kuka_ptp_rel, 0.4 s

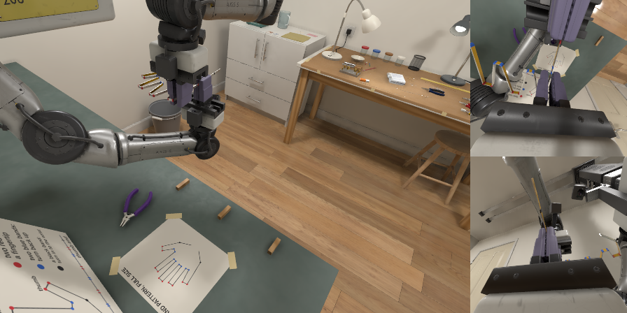R joints 36 -9 -80 57 35 103 32, 392 139 370, 0 0 100, -98 -17 0, 0. L joints 77 27 -83 119 80 -96 11, 408 52 369, 0 0 -100, 98 17 0, 7. Torso joints 609. Camera 760 -288 632, -40 65 -65, 81 58 9

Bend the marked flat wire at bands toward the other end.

R: GRIP(0.0)
L: PTP_REL {A1 -0.18, A2 2.01, A3 0.18, A4 1.44, A5 0.06, A6 0.07, A7 -0.58}
L: GRIP(8.4)
